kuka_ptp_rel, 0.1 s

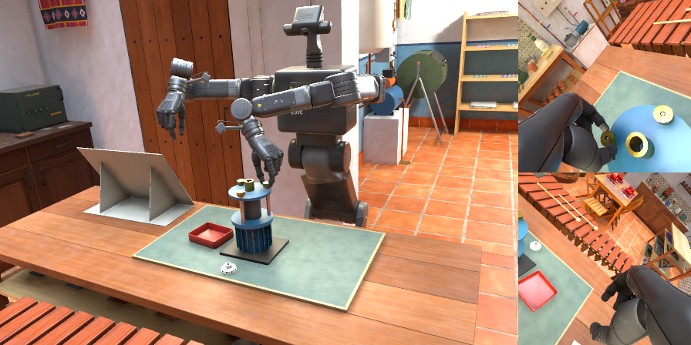R joints 96 63 -74 104 77 -79 34, 499 -296 1190, 0 0 -100, 99 15 0, 21, tips 15 22 124, 15 71 125, 6 44 74, -10 40 66, -22 39 60. L joints 100 3 -104 69 77 -106 131, 537 47 1072, 0 0 -100, -37 -93 0, 9, tips 15 -30 124, 16 -64 125, 7 -44 64, -10 -41 57, -21 -41 52. Torso joints 378. Base. Camera 1572 613 1519, -82 -47 -33, -47 88 -7

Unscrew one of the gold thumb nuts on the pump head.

R: PTP_REL {A1 0.15, A2 -0.05, A3 0.06, A4 -0.01, A5 0.08, A6 -0.18, A7 0.01}
R: GRIP(20.5)
L: PTP_REL {A1 -1.34, A2 -1.21, A3 1.98, A4 -3.70, A5 -0.36, A6 -2.83, A7 2.51}
L: GRIP(0.0)
L: SET_thumb({thumb_x -1.3, thumb_y 4.6, thumb_z 1.5})
L: SET_index({index_x -0.7, index_y -3.5, index_z 1.5})
SET_torso({t1 -1.2})
